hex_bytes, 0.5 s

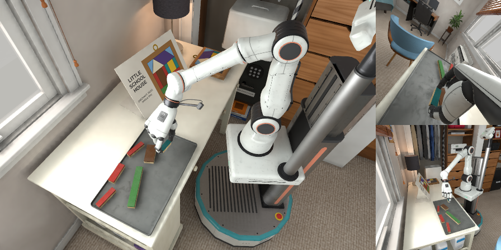R -77 900 586, -1 100 -1, -56 -2 -83, 34, tips 21 29 176, 22 105 178, 9 64 89, -14 60 80, -31 59 72. Base. Camera 1760, 2 79 61, 100 -3 0

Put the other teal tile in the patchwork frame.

6F625E7C4802811AD6DBB800800800800800800800800800800800800800800800800800800
